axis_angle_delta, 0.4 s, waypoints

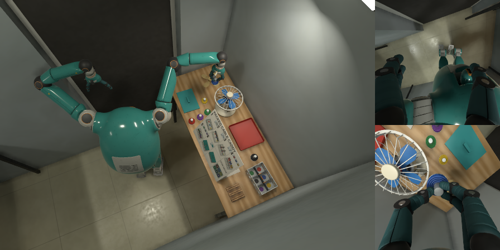R 354 -613 294, 2 3 -100, 46 89 4, 9, tips 0 -14 145, 12 12 146, -12 13 146. L 278 180 348, -1 0 -100, 0 -100 0, 126, tips 0 75 145, 12 -74 147, -12 -74 147. Base. Camera -598 -345 1681, 40 -3 -92, -5 -100 1

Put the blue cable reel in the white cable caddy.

right position: -0.1 0.0 0.0; gripper: 0.0; thumb: 0.0 1.1 -0.5; index: 0.0 -0.7 -0.3; middle: 0.0 -1.1 -0.4
left position: -0.1 0.0 0.0
base: -3.4 -2.6 -1.6
